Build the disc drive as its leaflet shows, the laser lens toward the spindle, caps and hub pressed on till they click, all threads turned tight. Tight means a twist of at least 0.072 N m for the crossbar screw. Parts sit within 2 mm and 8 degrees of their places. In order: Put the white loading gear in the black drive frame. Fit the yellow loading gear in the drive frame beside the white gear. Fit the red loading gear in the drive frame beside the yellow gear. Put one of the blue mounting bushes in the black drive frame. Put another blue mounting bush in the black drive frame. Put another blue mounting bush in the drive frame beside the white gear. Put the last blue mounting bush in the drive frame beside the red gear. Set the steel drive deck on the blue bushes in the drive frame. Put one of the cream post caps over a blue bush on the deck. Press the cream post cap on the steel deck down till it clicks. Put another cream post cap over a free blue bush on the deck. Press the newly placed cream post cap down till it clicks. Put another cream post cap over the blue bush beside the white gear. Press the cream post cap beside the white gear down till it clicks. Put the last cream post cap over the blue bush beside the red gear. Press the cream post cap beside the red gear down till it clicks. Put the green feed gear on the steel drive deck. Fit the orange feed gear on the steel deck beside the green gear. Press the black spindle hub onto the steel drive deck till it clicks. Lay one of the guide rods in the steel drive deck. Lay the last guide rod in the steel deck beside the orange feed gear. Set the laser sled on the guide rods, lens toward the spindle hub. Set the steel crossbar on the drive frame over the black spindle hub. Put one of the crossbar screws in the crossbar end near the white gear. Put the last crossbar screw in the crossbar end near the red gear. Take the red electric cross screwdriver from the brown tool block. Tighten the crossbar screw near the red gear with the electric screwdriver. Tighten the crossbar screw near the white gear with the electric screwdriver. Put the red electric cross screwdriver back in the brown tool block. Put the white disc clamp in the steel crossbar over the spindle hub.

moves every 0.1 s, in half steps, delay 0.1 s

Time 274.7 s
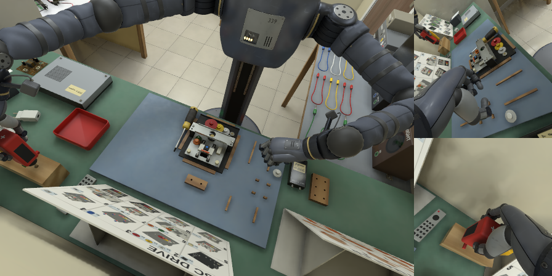C557 R391632319500600500461500408038t515520624i524572625m507572625r490540563l479539557e435596412 L566650328500600500594500466010t518471607i518435608m506456574r490460566l479461560e657605354

Rl500500498
Rr500500497l500500498
hold
Ri499492498r499501497l500501498
hold
R500496502
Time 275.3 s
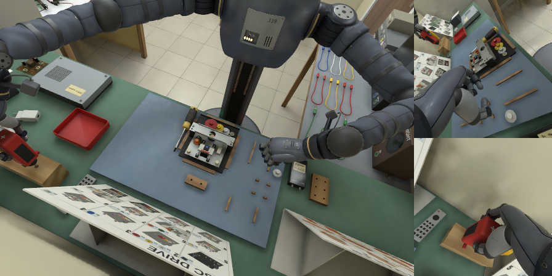C557 R391632319500600500461500408037t515520624i524572625m507572625r490541558l479540553e435597412 L566650328500600500594500466010t518471607i518435608m506456574r490460566l479461560e657605354

R500484502r500501498l500501498
R500468500
R502446500
R502432502r500502499
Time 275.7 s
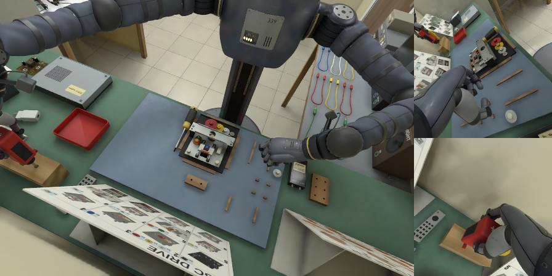C557 R391629319500600500461500408038t515520624i524572625m507572625r490542556l478541551e435595411 L566650328500600500594500466010t518471607i518435608m506456574r490460566l479461560e657605354

R502426502
R507428503
R526438509
R551450521500502500500e473492542
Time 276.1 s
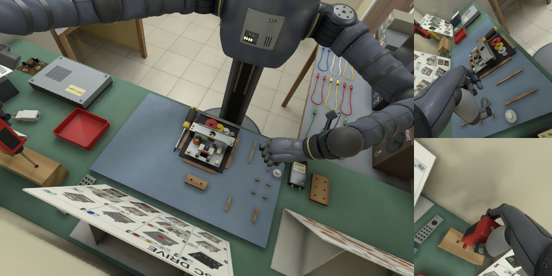C557 R392614319500600500461500408038t515520624i524572625m507572625r490543556l478542551e437588409 L566650328500600500594500466010t518471607i518435608m506456574r490460566l479461560e657605354

R573468533500504500500e463504562
R589484540500504500500e464510568
R595496541500504498500
R597498538502504498500
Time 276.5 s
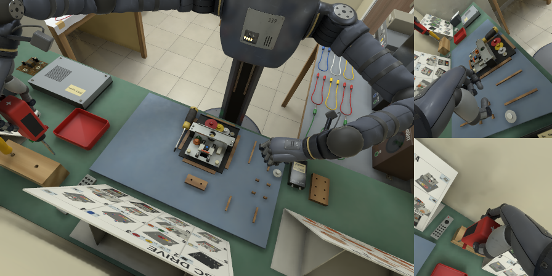C557 R409608326499600500459500409037t515520624i524572625m507572625r490543556l478542551e430588421 L566650328500600500594500466010t518471607i518435608m506456574r490460566l479461560e657605354

R599500538502504498500t502516497
R599498538502506498500
R597498540
R597498540500504500500
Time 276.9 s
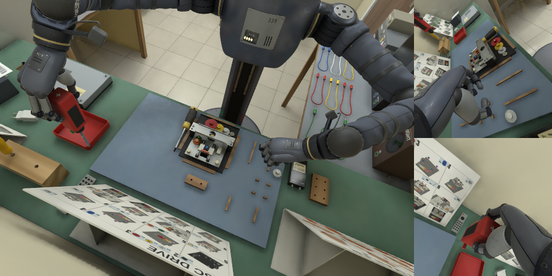C557 R430608334500600500455500410037t516520624i524572625m507572625r490543556l478542551e427590429 L566650328500600500594500466010t518471607i518435608m506456574r490460566l479461560e657604354

R595498539500504500500
R597498538502504498500e502490498
R599498538502504498500
R597496538502504500500
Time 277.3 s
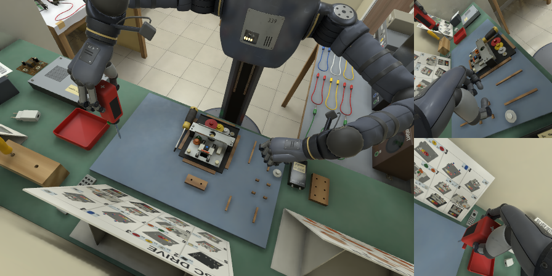C557 R451608343500600500453500412037t516520624i524572625m507572625r490543556l478542551e426590431 L566650328500600500594500466010t518471607i518435608m506456574r490460566l479461560e657605354

R597496536502504500500
R597496536500506498500
R597498538500506498500
R597498538e520474457
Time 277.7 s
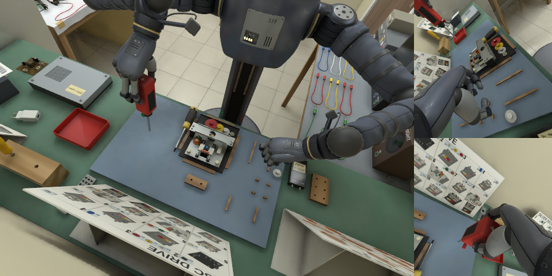C557 R472608351500600500449500414037t516520624i524572625m507572625r490543556l478542551e428588425 L566650328500600500594500466010t518471607i518435608m506456574r490460566l479461560e657605354

R597498538502504500500e527446458
R597498538502504500500e531428461
R593502537502504500500e540424462
R582508533e541426470
